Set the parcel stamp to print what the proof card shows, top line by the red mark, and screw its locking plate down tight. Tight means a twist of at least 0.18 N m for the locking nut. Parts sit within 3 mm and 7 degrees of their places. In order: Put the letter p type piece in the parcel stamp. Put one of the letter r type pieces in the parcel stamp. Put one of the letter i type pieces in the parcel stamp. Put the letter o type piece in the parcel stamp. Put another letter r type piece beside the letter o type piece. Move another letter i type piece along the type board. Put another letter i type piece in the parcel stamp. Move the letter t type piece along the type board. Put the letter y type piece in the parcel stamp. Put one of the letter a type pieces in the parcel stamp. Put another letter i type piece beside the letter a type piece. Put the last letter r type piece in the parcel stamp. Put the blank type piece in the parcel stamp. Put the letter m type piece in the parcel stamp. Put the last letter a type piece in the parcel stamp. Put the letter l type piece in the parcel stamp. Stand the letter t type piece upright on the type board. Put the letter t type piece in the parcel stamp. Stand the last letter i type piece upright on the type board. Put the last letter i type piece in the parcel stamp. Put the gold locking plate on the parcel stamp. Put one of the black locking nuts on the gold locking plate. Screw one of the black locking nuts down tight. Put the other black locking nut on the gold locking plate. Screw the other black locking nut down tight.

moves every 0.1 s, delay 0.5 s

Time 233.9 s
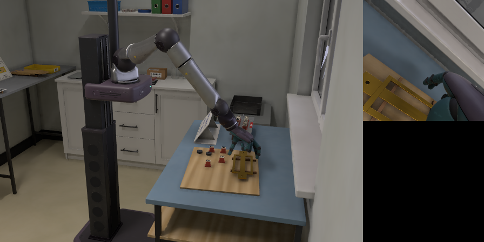C520 R569674619500600500599500483096t515488623i523605624m506606625r490540566l479539559e486554631

R499506501
R499502501
hold
hold
hold
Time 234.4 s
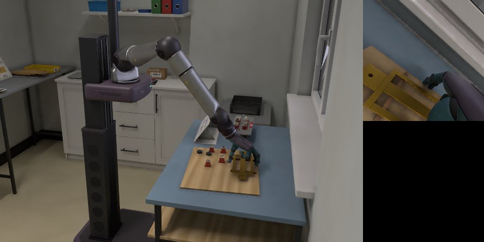C520 R569683619501600500599499483096t515489623i524605624m506605625r490540566l479539559e487562629

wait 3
Rt500510501i500493501m500494500
Ri500491501m500487500
Rt500509501m500488500
Ri500494500m500495500
Rt500508501i499497501m500498500
Rt501521501i499492501m500491500r500501498l500501498
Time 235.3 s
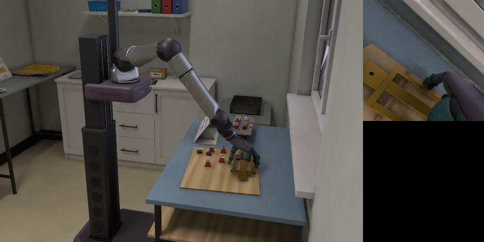C520 R570685619501600500599499483096t515491623i524603624m506603625r490540566l479539559e488563629

Rt502533499i499486501m500485499r500500497l501500497
Rt502536498i499483501m500483499l501500497
Ri499483501m500482499r500500497l501501498
Rr500500497l500500498
Rl500500498
R499498500r500500497l500500498
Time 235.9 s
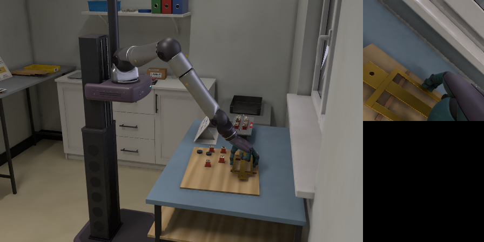C520 R569685620501600500599499483081t515499624i524595625m506595625r490540565l479539558e488563629

R499496500
R499492500r500501497l500501498
R500488500
R500484501
R500479502500500501500t501535497r499501498l500501499
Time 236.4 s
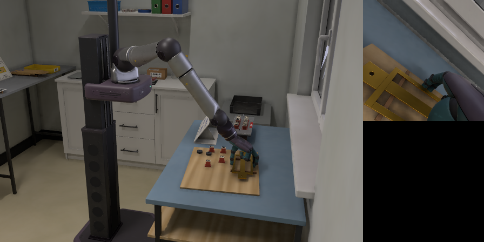C520 R569684619501600500599499483080t515499624i524594626m506594625r491540560l479539554e487563629

R500465508
R501453516
R503449531
R504454546500501501500m499482498r500502499l500501499
R507464559
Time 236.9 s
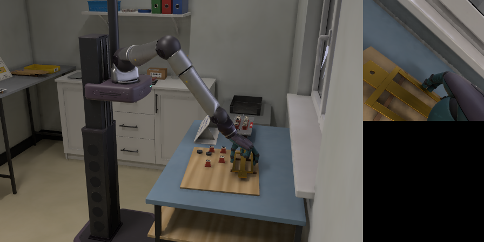C520 R569681619501600500599499483080t515500624i524595626m506595625r491541558l479540552e487561629

R508473565
R508482568500501500500
R507488569
R508493569500502500500t501533498
R508495570
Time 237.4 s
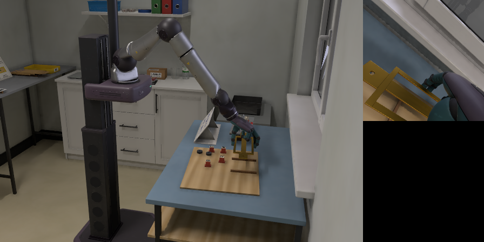C520 R571664631500600500598500483080t515500624i524595626m506595626r490543556l478542551e488545639

R508497570
R507497570500501500500
R508498570t501534498
R508498570500502500500
R508498570
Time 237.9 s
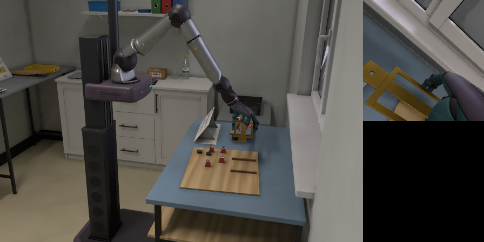C520 R575658660500600500598500481080t515500624i524595626m506595626r490543556l478542551e497533666

R508498570
R507500568499501500500
R506504564
R505512552
R504518538500501499500
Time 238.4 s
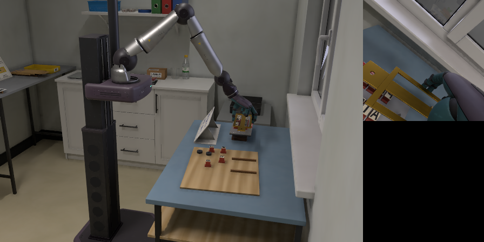C520 R579658693500600501598500478080t515500624i524595626m506595625r490543556l478542551e502533705

R502520520
R500516508
R499509501
hold
hold
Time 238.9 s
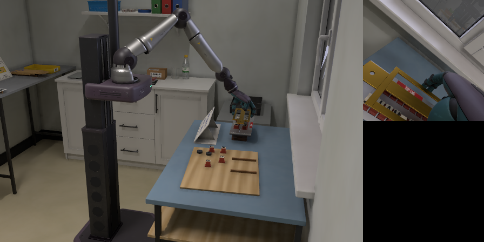C520 R582662718500600500597500477080t515500624i524595626m506595625r490543556l478542551e498542732

hold
hold
hold
hold
R498497498
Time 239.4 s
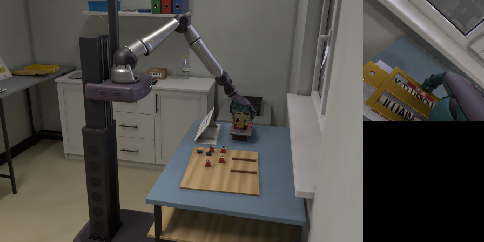C520 R582666720500600500597500477080t515500624i524595626m506595625r490543556l478542551e499547735

hold
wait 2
R499498499
hold
R499499499
R499502500499500500500
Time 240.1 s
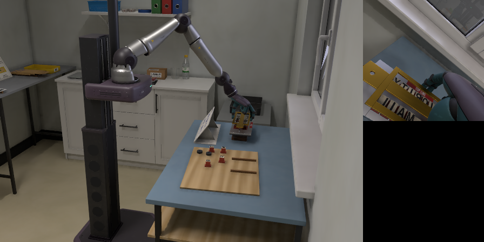C520 R582666720500600500597500477080t515500624i524595626m506595625r490543556l478542551e499546734

R499505501498500500500
R499506501
R499506500
R499504499499500500500
R499503499
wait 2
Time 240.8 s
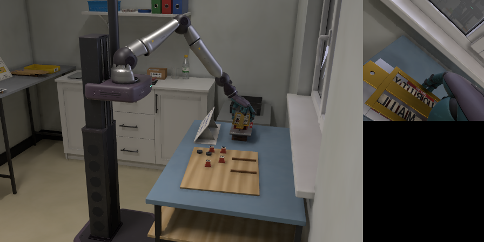C520 R582668720500600498597500477080t515500624i524595626m506595625r490543556l478542551e499549737

hold
R498500499501500500500
R498503499t500535497i500483500
R498505499502500499500
R499505499
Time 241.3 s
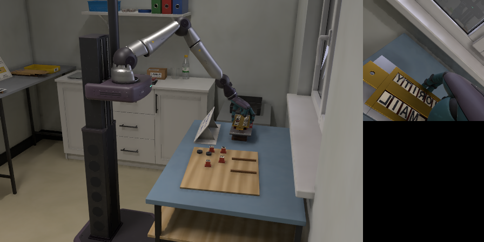C520 R582670720500600497597500477080t515500624i524595626m506595625r490543556l478542551e500550738

R499503499
R499500499500500500500t501533498i499484501m500483498
hold
Rt501531499i499485501m500484499
hold
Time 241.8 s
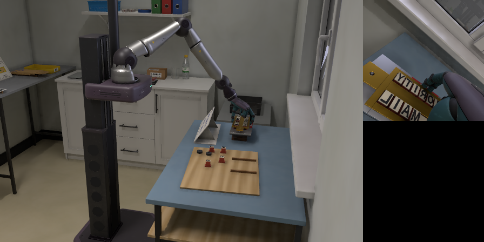C520 R582672720500600499597500477080t514500624i524595625m506595625r490543556l478542551e500551736

hold
R499500499t500516501i500493501m500492500
Rt500501500i500501500m499500500
Rt500498500i500503500m500502500
Rt500497500i500505500m500505500
Rt500494500i500506500m500507500r500499502l500499501
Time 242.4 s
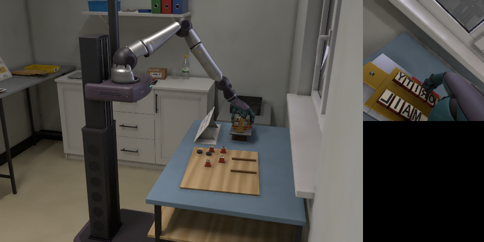C520 R582673720500600499597500477080t514499624i524594625m506595625r490543556l478542551e501551736

Rt501495500m500508500r500496504l501497503
Ri500501500m500506500r500499505l501498506
Rt501500500m501504500r500499503l500499504
Rr500500506l500500502
R498499500l500500502
R498498500m500499500r500500505
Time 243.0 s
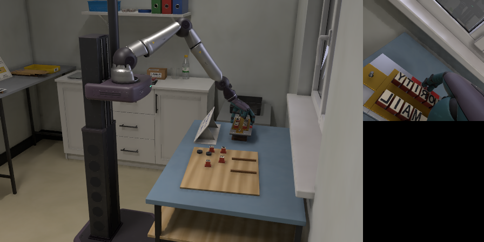C520 R582673720500600499597500477092t514493624i524601625m506600625r490543556l478542551e501552736

R499496500m500497500r500500502
R499490499m500496500l500500502
R499482499
R499473499
R499468499l501499501
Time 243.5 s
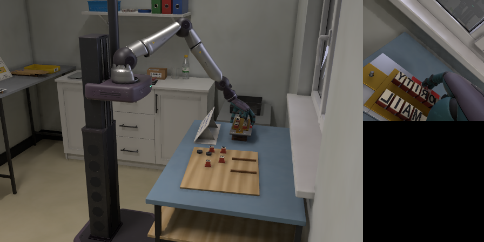C520 R582673720500600499597500477096t515492624i524601625m507605625r490540565l478540557e501552736

R499471499
R498482499
hold
hold
hold
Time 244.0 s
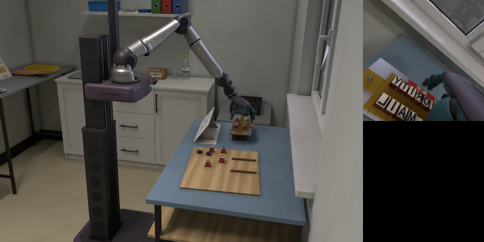C520 R582665720500600499597500477094t515492624i524601625m507601625r490540566l478540559e498546736

R494499492500503500500t500506500i500494500m500494500
R488499482500506500500t500512500i500488500m500488500
R477499466500513500500t500512500i500489500m500488500
R467499451500518500500t500511500i500489500m500488500
R460500441500523500500t500512500i500488500m500488500
R457500436500525500500t500513500i500489500m500488500
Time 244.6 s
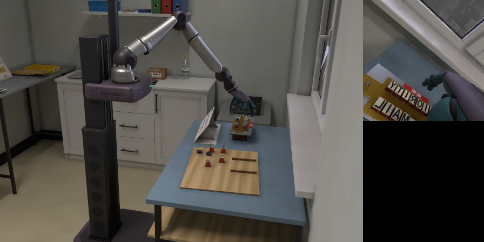C520 R582661720500600499597500477093t515493624i524601625m507601625r490540566l479539560e496543736

R456500435500525500500t500511500i500490500m500489500
R455500434500525500500t500504500i499498500m500497500
R455500433500525500500t501517497i499490499m499491498r500500498l500501498
R455501433500526500500t500503499i500497499m500498499r499500500l500501500
R455504434500526500500t501517496i499489498m500490498r500500498l500500499
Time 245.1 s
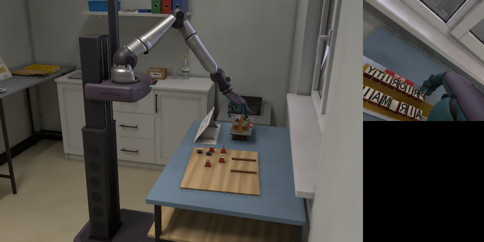C520 R572661706500600499591500459060t515509625i524584626m507584625r490540566l479539560e494541736

R455507435500526500500t499493501i500503500m500502501r500500501l500500501
R456514436500524500500m500503501l500499501
R459522440500523500500
R467531452500518500500t500496501
R476536466500513500500
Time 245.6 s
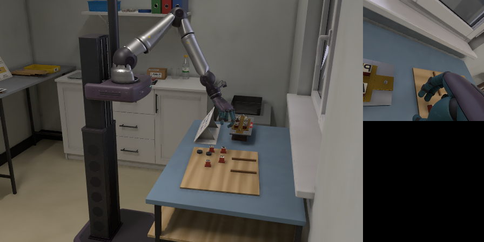C520 R552661675500600500567500425030t515526623i523571625m506571624r490540565l479540559e496539732

R486532481500507500500
R493524491
R497513497
R498506499
hold
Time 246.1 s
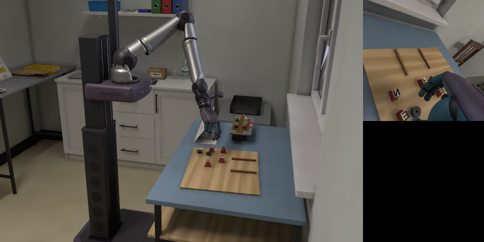C520 R536670650500600500539500408038t515520624i523574625m506573625r490540566l478539560e506546719

hold
hold
R499507499e503505499
R499514499e506512496
R499518499e508515495
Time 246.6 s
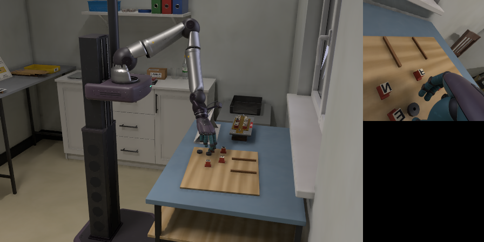C520 R533678647500600500535500406039t515520625i523574625m506573625r490540566l478539560e510551716

R499515499e507513496
R499511499e505510497
R499507499e503507498
R499504499e501503500
Re501502499
hold
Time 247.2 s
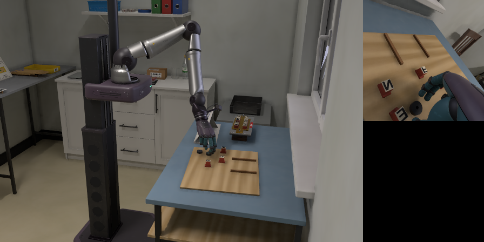C520 R533682647500600500535500406039t515520625i523574625m506573625r490540566l478539560e511554715

hold
hold
hold
R499500500t500513500i500489501m500489501
hold
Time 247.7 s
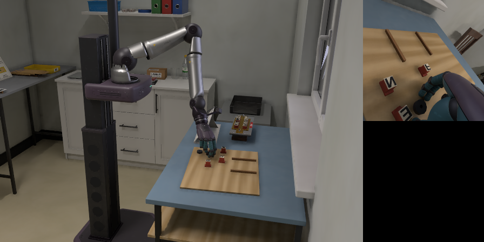C520 R533685647500600500535500406039t515520625i523574625m506573625r490540566l478539560e513556714

Rt500514500i500488500m500488500
R499500499t501505499i500497499m500497499
Rt501510497i499495498m500497498r500500498l501501498
R499499500t502517494i499492497m499494496r500500497
R499491500l501501497
R499480500t502517494i499489497m500492497r500500497
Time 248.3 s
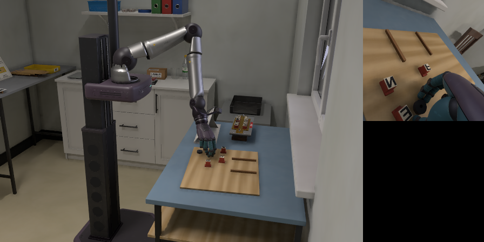C520 R534685647500600500535500406023t515528625i524566626m506566626r490540566l478539560e513556713

R502461503500499500500t501516495m500491497r500500497l501500498
R507447509500496500500l500500498
R519443520500491500500r500500497l500500498
R529449532500486500500
R540462543500481500500r500501497l500501498
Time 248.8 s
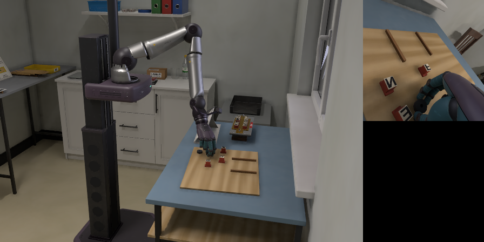C520 R534683647500600500535500406018t515531624i524565626m506564625r490540563l479540557e512554714

R546474550500478500500
R549485553500476500500
R550493555500476500500m500492497r500501498l500501498
R550497555500476500500
R550499554500476499500
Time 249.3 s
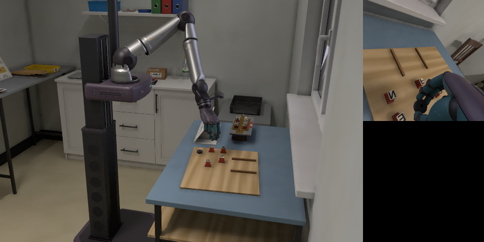C520 R541663655500600500545500411018t515531624i525564625m506564625r490540559l479540554e500540726

R545500548500478499500r499501499
R537502541501482499500
R524506527501488500500
R512508514
R504507505
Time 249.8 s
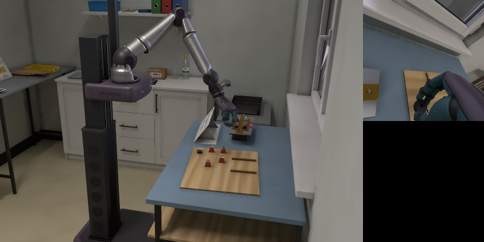C520 R560658676499600500571500429018t515531624i525564625m506564625r490542557l478542552e496539731

R500504501500499499500
hold
hold
R499499499
hold
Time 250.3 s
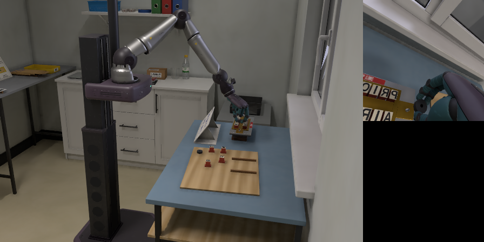C520 R575660692499600500586501448018t515531624i525564626m506564625r490542556l478542551e499542731

R499503499
R498510499
R498516500
R498516499
R499513499
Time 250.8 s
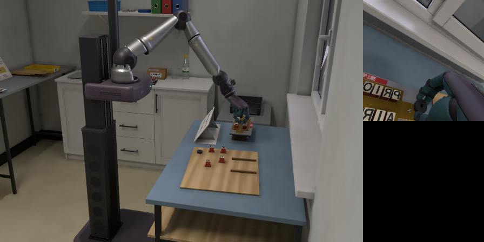C520 R575661692500600500586500449018t515531624i525564626m506564625r490542556l478542551e499542730

R498509499
R499506500
R499504499
R499503499
R499503499
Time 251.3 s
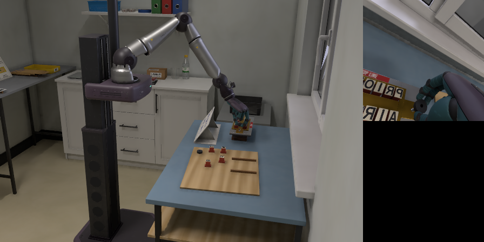C520 R575665692500600500586500449018t515531624i525564626m506564625r490542556l478542551e501545730

Ri497489497r500501500
hold
hold
R499501499t502518494i498489496
R499502499
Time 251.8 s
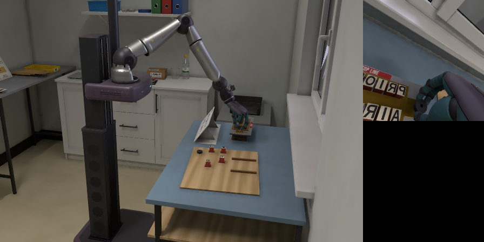C520 R575669692500600500586500449018t515531624i525564626m506564625r490542556l478542551e503547730

R499503499
R499503499500501500500
R499503499500507500500
R499501499500513500500
R499501499500518500500e485536548
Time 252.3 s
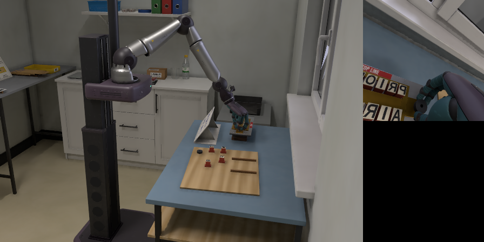C520 R575669692500600500586500449018t515531624i524564626m506563625r490543556l478542551e503548730

R499501499500521500500
R499500499500523500500
R499500500500526500500
R499500500500532500500
R499500500500538500500
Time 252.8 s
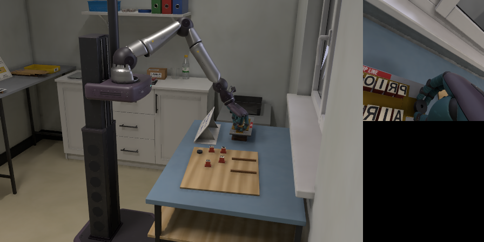C520 R575671692500600500581500441018t515530624i524563625m506563625r490543556l478542551e501554739

R499500500499546500500
R499500499499552500500
R499500499499556500500
R499500499500557500500
R499500499500556500500
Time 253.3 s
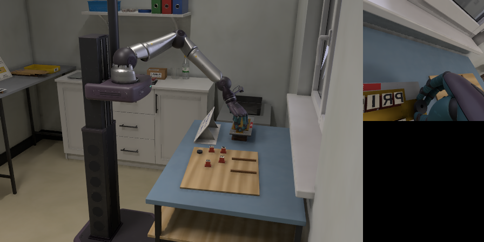C520 R575671692500600501553501415018t514530624i524563625m506563625r490543556l478542551e494575755

R499500499500554500500e535516451
R499500499500552501500
R499500499501550501500
R499500499501549501500
R499500499501545500500
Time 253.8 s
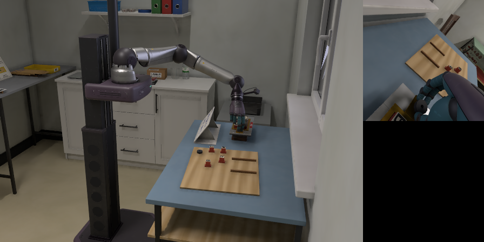C520 R575671692501600500488500401018t514530624i524563625m506563625r490543556l478542551e498589751

R498499499501532500500
R498499499501517500500
hold
hold
hold
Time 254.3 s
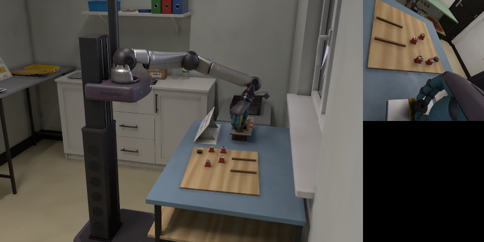C520 R576671692500600499423500437018t514531624i524564625m506564625r490543556l478542551e512594729

Rt503514496i498492498m500494498
R499499499500497500500t501505499i499497499m500498499
R499499500500482500500t500499500i500501500m500501500
R499499500500465500500t500497500i500503500m500503500e482497546
R498499500500451500500t500495500i500505500m500505500
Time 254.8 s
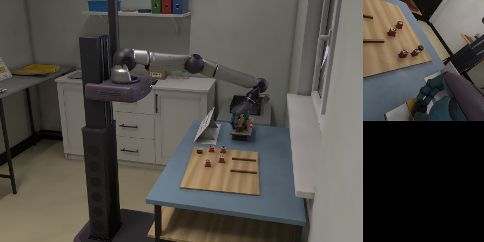C520 R576671692500600500408500461018t514531624i524564625m506563625r490543556l478542551e516595718

R498498499500444499500t500492500i500507500m500507500r500498503l501498502
R498497499499440499500t500494500i500505500m501506500r500497504l500499503
R498497499499438499500i500502500m501503500r500499505l501498506e459489560
R498498499499435500500t501499500r500500503
R498498499499434500500r500500502l500500503
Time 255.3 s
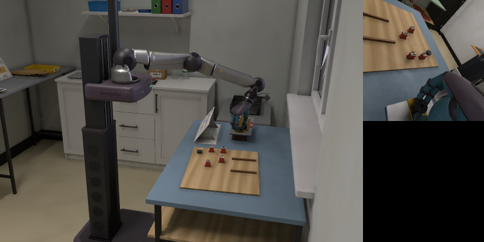C520 R576671692500600501420500440023t514528624i524567625m506566625r490543556l478542551e514594724

R497498498498437499500r500500502l500500502
R497498498498442499500r500500502
R497499498499451499500r500500502
R498499499499459499500r500500502l501500501
R498499499500467499500r500500502
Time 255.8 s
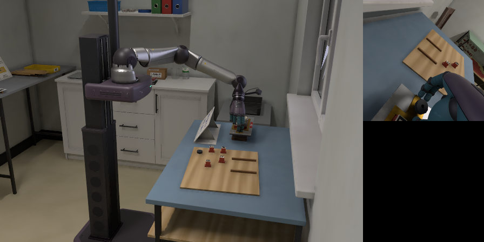C520 R576671692500600502497502400035t515522624i524572625m507572625r490541562l479539557e499589751

R499499499500472499500
R499498499500474499500
R499498499500475499500
R499498500500476499500
R499498500501476499500
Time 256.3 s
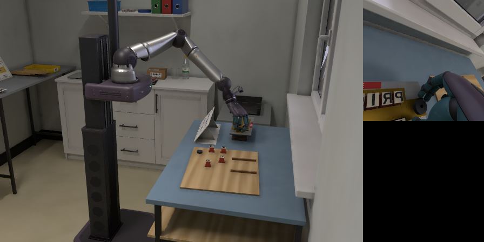C520 R575671692499600500571501429035t515521624i524572625m507572625r490541565l479539559e498562747

R500498500501475500500
R500497500501475500500
R500498500501474500500
R499498499501473499500
R499499499501473499500
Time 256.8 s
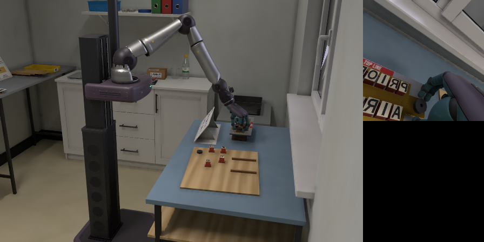C520 R575671691499600499590500456035t515521624i524572625m507572625r490541565l479539559e504547725

R499499498501473500500
R499500499501474500500
R499500498501475500500
R498500498501476500500
R498500498501476500500
